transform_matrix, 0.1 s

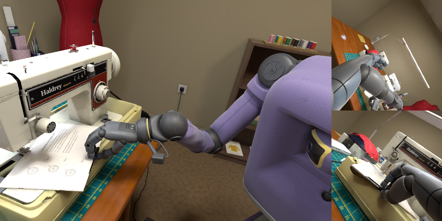R 616 -325 103, 52 -24 -82, 75 -34 57, 3, tips 17 30 105, 26 49 106, 7 49 106. L 514 90 486, 5 -98 17, -98 -1 22, 83, tips 17 11 104, 26 -92 107, 7 -92 107. Camera 683 62 447, -47 -74 -47, -87 47 14
right matrix: 0.410 0.748 0.522 0.616 0.912 -0.335 -0.236 -0.325 -0.001 0.573 -0.820 0.103; gripper: 0.003; thumb: 0.017 0.030 0.105; index: 0.026 0.049 0.106; middle: 0.007 0.049 0.106
left matrix: 0.212 -0.976 0.047 0.514 0.179 -0.009 -0.984 0.090 0.961 0.217 0.173 0.486; gripper: 0.083; thumb: 0.017 0.011 0.104; index: 0.026 -0.092 0.107; middle: 0.007 -0.092 0.107

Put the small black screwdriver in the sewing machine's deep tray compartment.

right matrix: 0.418 0.746 0.519 0.613 0.908 -0.342 -0.240 -0.325 -0.002 0.572 -0.820 0.106; gripper: 0.000; thumb: 0.018 0.041 0.101; index: 0.026 0.041 0.103; middle: 0.007 0.045 0.105
left matrix: 0.211 -0.976 0.047 0.514 0.179 -0.009 -0.984 0.090 0.961 0.216 0.173 0.486
